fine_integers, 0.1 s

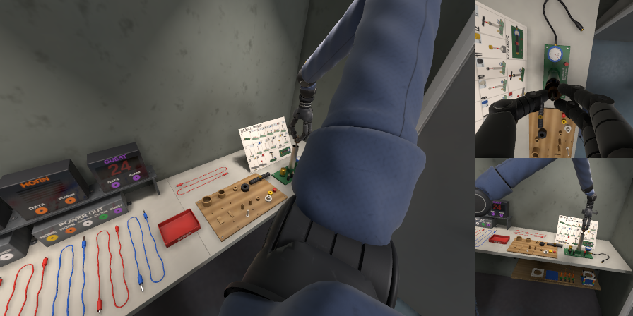R 284 -1027 255, 0 -1 -100, -93 36 -1, 12, tips 0 -21 176, 15 16 177, -15 11 177. Base. Head -57 33. Camera 100 -86 701, 45 -70 -55, -84 -54 0
28407,-102685,25452,17698,-25935,177,1173,0,-2055,17575,1517,1641,17738,-1517,1096,17691,0,0,0,-10009,5789

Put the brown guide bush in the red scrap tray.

28396,-102602,28873,17703,-25944,145,904,0,-1871,17516,1517,1432,17670,-1517,1066,17645,-2,0,-1,-10006,5789
